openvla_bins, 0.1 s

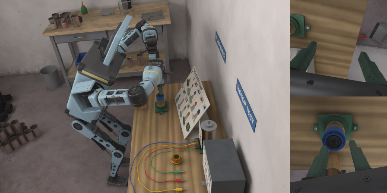R 102 -39 1829, 11 78 61, 20 58 -79, 40. L 69 -218 1951, 12 78 61, 10 -62 78, 80. Base. Camera 1256, -12 -78 -61

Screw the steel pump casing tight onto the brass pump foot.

129 136 112 127 119 121 93 119 141 120 127 122 124 187 128 128 128
